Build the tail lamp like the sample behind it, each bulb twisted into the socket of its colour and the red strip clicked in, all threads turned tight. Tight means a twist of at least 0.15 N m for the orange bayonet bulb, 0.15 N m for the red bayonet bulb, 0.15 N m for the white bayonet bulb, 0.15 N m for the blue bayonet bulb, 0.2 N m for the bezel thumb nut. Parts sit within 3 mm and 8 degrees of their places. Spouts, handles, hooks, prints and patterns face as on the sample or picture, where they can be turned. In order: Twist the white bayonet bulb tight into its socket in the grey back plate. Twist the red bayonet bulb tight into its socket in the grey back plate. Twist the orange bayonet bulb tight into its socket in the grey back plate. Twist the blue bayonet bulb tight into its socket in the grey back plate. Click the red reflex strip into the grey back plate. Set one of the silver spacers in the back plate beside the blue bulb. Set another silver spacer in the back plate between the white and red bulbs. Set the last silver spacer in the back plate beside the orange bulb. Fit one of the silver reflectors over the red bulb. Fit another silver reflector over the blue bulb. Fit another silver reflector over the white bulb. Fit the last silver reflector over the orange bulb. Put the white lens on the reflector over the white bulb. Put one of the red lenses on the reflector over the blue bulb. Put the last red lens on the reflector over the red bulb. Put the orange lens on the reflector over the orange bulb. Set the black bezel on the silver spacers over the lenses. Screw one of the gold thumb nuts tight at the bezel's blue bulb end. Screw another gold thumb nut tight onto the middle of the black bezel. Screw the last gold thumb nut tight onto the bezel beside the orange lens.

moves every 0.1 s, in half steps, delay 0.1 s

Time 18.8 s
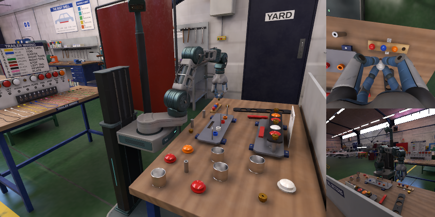C521 R593600567501600501592499538017t500482657i518500657m500518657r482500657e540522519

R470488393499488503500
R470486391498488501500
R470486391498490501500
R472486392499490503500
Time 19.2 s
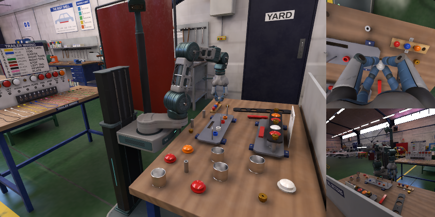C521 R587597544501600501589499547017t500482657i518500657m500518657r482500657e530516501

R472486392499488503500e456492423
R470488393498488501500
R470488391500488500500
R470486393500488500500
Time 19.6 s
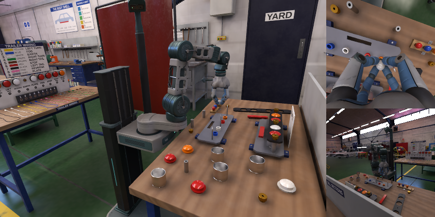C521 R581595521500600500584499554017t500482657i518500657m500518657r482500657e520514485

R472486392498490501500
R472490392498490501500
R475504402499488503500
R480538428499488503500
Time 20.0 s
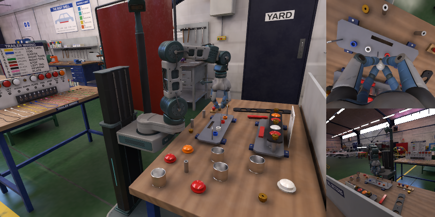C521 R575592498501600501580499560017t500482657i518500657m500518657r482500657e508514473

R487562458498488501500
R494558483498490501500
R499538494499490498500
R500518500
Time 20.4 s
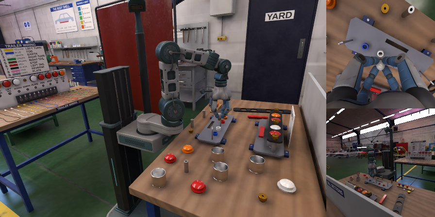C521 R572602487500600500574500567017t500482657i518500657m500518657r482500657e506514469

hold
R500498500500500500500t500518491m500472483r528500482
hold
hold
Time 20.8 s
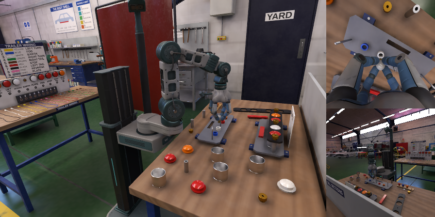C521 R572604487500600500572500569017t500482657i518500657m500518657r482500657e506514469

hold
R498510501
R496520502
R496524502500502500500
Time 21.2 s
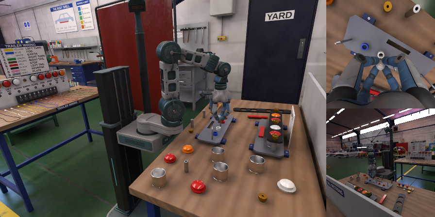C521 R572605487500600500572500569017t500482657i518500657m500518657r482500657e507514469

R498526501
R500526500
R500528500
R500526500
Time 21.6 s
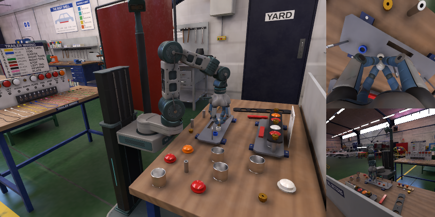C521 R571610487500600500573500569017t500482657i518500657m500518657r482500657e509514470

R498524501
R500518500
R500510500
hold
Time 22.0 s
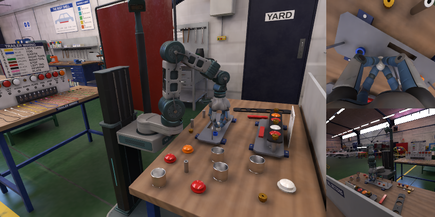C521 R571615487500600500573500569017t500482657i518500657m500518657r482500657e511514471

hold
R502508499500534500500t500521488i468500478m500468479r533500477
R502508499500570500500t500522487i467500477m500467478r534500476
R502506499500586500500
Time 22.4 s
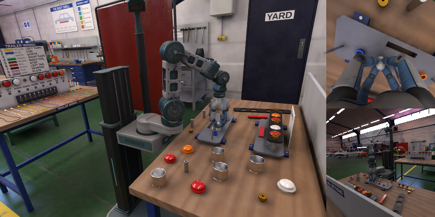C521 R571615487501600500583499556017t500482657i518500657m500518657r482500657e511514471

R502506499501586502500
R502506499501586502500m500466478
R502506499500582500500t500517491i474500484m500474485r527500483
R502506499500554500500t500506497i491500495m500491495r510500495
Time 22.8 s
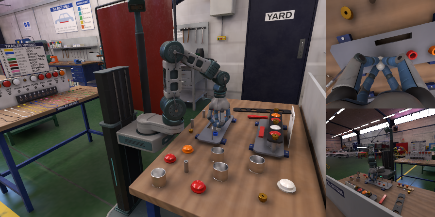C521 R571615487500600500600500498017t500482657i518500657m500518657r482500657e511514473

Rt500499500i501500500m500501500r499500500
Rt500497500i503500500m500503500r497500500
Rt500496500i504500500m500504500r496500500
hold
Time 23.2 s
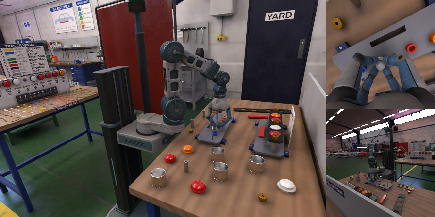C521 R571616487500600500598500482022t500479657i521500657m500520657r479500657e510514473

Rm500502500
hold
R500498500500494500500t500499500i501500500m500501500r499500500
R500498500500466500500r499500500
R500498500500434500500i501500501m500502501
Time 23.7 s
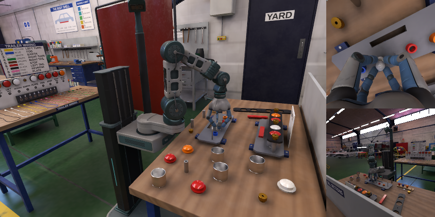C521 R571616487500600500599500483027t500477657i523500657m500523657r477500657e511514473

R500500500500418500500i501500501
R500500500500414500500t500499501
R500498500500414500500r499500500
R500498500500420500500
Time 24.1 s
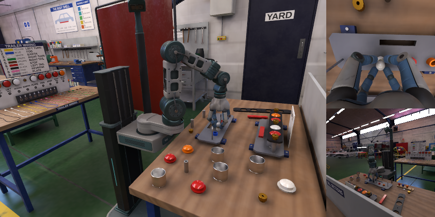C521 R571616487500600500593500537029t500476657i524500658m500524658r476500657e511514472

R500498500500450500500
R500500500500482500500
hold
R500500500500500500500t500506500i494500500m500495500r505500501
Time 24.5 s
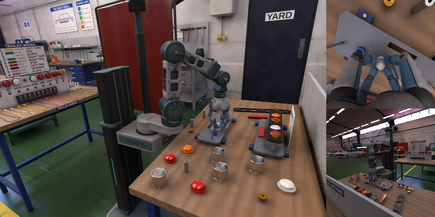C521 R571615487500600500573500569030t500475658i524500658m500525658r475500657e511514471

Rr509500501
Rt500506500i494500500m500495500r504500501
Rt500501500i499500500m500494500r506500500
Rt500506497i492500496m500493497r508500496
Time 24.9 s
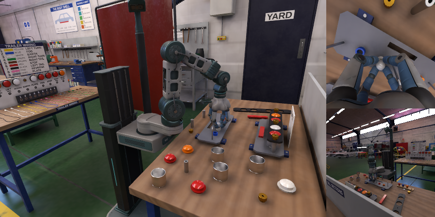C521 R571615487500600500572500569022t500480658i521500658m500520658r480500658e511514471

Rt500515492i478500488m500480489r522500488
Rt500524486i466500478m500469479r533500478
Rt500525485i464500475m500466476r535500475
R500498500500506500500m500467477
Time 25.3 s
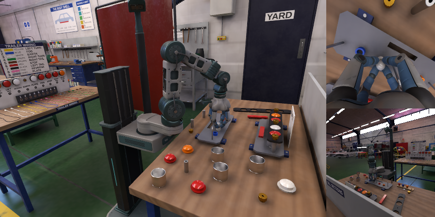C521 R571616487500600500573500569017t500482657i519500657m500518657r483500657e511514471

R500498500500534500500
R500498500500566500500
R500498500500584500500
R500498500500586500500
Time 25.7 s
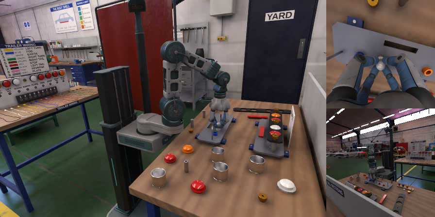C521 R571616487500600500591500542017t500482657i519500657m500518657r483500657e511514472

R501498502500586500500
R501498502500580500500
R501496502500552500500
R502496504500522500500
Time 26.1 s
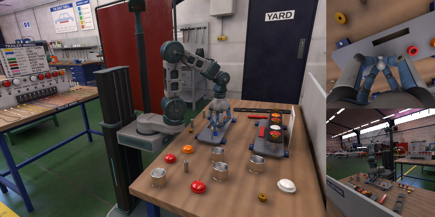C521 R571616487500600500599500487017t500482657i520500658m500518657r484500657e511514473

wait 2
Rt500518490i471500483m500474484r526500484
R502492504t500506497i490500495m500491495r509500495
R502482504t500499500i501500500m500501500r499500500
R501470502t500497500i503500500m500503500r497500500
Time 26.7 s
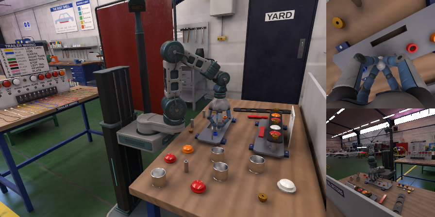C521 R571616487500600500598500482018t500481657i520500658m500518657r483500657e511514474

R501460502t500496500i505500500m500504500r497500500
R500460500i504500500r498500499
R500476500i502500500m500503500r496500500
Rt500499500m500502500
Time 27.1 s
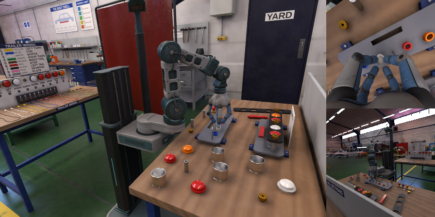C521 R571609487500600500598500482026t500477657i524500658m500522657r479500657e507514473

R500500500t500499500
Rm500501500
R500496500t500497500i503500500m500504500r496500500
R499476503t500497500e494500492
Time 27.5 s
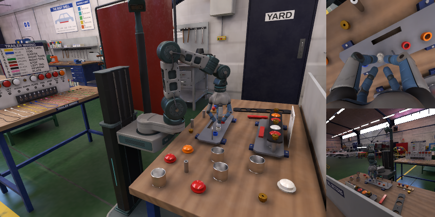C521 R571608487500600500598500482029t500476657i524500658m500524657r476500657e507514473

R501456513
R506446537500494500500
R511448567500488500500
R516472592498484501500
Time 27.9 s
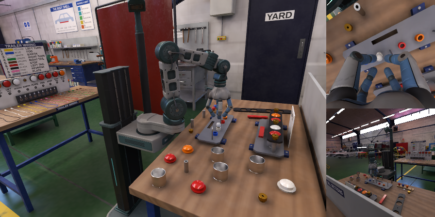C521 R572600491500600500599500483035t500473657i527500658m500527657r473500657e505514473

R517498600500484500500
R517514604500484500500
R517516604500484500500
R518516606500484500500
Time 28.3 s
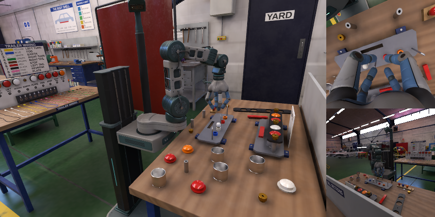C521 R575597511500600500600500495036t500473657i527500658m500528657r473500657e513514480

R518516606502486499500
R517516604502484499500
R516514603502484499500
R517516604502484499500
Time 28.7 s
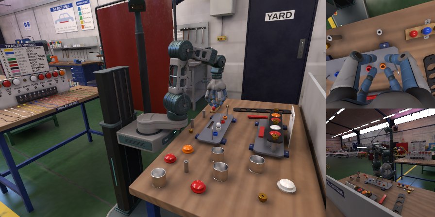C521 R579601534500600500600500506036t500473657i527500658m500528657r473500657e523514493

R517516604502486499500
R516516598500486500500
R514516588502484499500
R510516566502484499500
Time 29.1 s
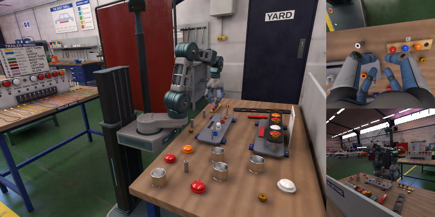C521 R582604556499600500599501517036t500473657i527500658m500528657r473500657e532518509

R507514543501486497500
R503508521501492497500
R501502506502496499500
hold
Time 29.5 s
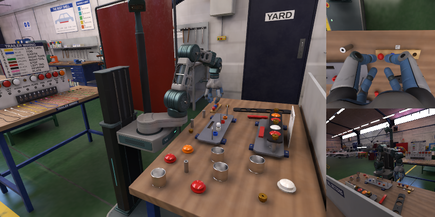C521 R584607566500600500596500526036t500473657i527500658m500528657r473500657e536520517

hold
R501516497
R501534497
R501544497
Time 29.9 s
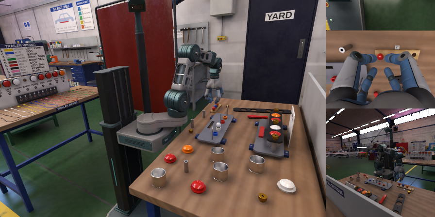C521 R584608566500600500596500527036t500473657i527500658m500528657r473500657e536520517

R500544500
R500538500
R499532498
R499520498
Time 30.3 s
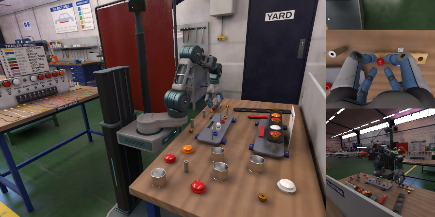C521 R584617566500600500596500527036t500473657i527500658m500528657r473500657e538522519

R500512500t500506500i494500500m500494500r506500500
R500506500t500512500i488500500m500488500r512500500
R500504500t500507500i494500500m500494500r506500500
Rt500506497i490500496m500491496r509500496
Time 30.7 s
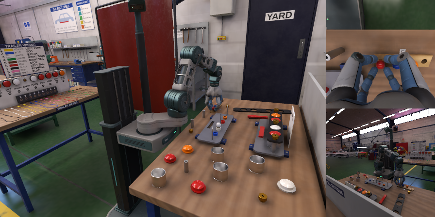C521 R584621566500600500596500527026t500478658i523500658m500523657r477500658e539523519

Rt500511493i481500489m500482490r518500490
Rt500518490i472500483m500472484r527500484
Ri472500483m500473484r527500484
Rt500517491
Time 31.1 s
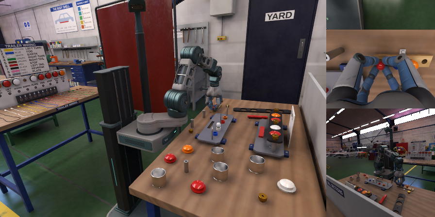C521 R584621566500600500596500527018t500482656i518500657m500519656r482500656e539523519

hold
R500496500
R500484500
R499468498
R500446485
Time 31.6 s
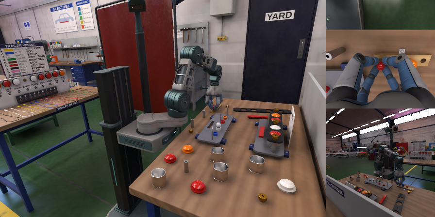C521 R584619566500600500596500527017t500482656i518500657m500519656r482500656e539523519

R499434470500498500500
R499444441500492500500
R499464417498484501500
R499480402498480501500
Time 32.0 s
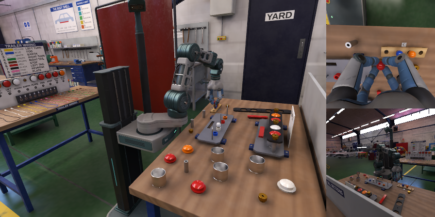C521 R584607557500600501595499531017t500482656i518500657m500519656r482500656e534519512

R498488400500478500500
R497490398500478500500
R499490397498478501500
R499490397498478501500
